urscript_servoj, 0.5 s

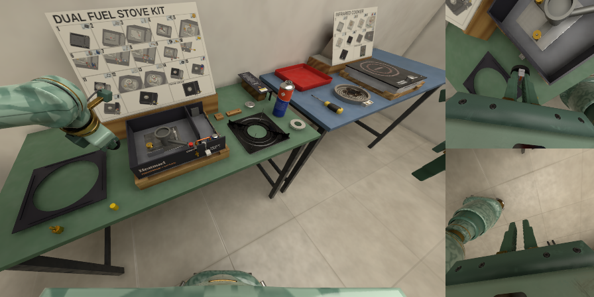R joints 91 94 -68 126 145 -128 59, 328 -429 258, 0 -1 -100, 34 -94 1, 14. L joints 120 67 -118 124 97 -92 54, 473 342 190, 35 18 -92, -48 -81 -35, 10. Torso joints 313. Base. Head 0 50. Camera 153 0 544, 64 0 -76, 0 -100 0
servoj([1.5950, 1.6432, -1.1904, 2.1982, 2.5220, -2.2329, 1.0214]) # right
rq_move(223) # right
servoj([2.0980, 1.1641, -2.0584, 2.1600, 1.6855, -1.6034, 0.9440]) # left
rq_move(231) # left
set_torso([0.313])
set_base([0.000, 0.000, 0.0000])
set_head([-0.0004, 0.8703])

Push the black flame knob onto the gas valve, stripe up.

servoj([1.5949, 1.6436, -1.1908, 2.1977, 2.5208, -2.2311, 1.0199]) # right
servoj([1.9689, 0.7049, -2.0791, 2.3837, 1.3824, -1.8474, 2.2104]) # left
rq_move(255) # left
set_base([0.000, 0.000, 0.0001])
